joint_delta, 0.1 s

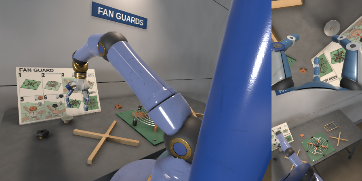R joints -17 49 -18 60 13 74 -8, 645 87 99, -1 -1 -100, 99 16 -1, 97, tips 0 -61 147, 47 27 147, -47 27 147. Torso joints 514. Base. Camera -93 289 395, 77 -59 -25, -59 -80 10

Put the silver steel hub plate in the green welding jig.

R490538512434496526499481t500508500i490494498m510494499 B500500500
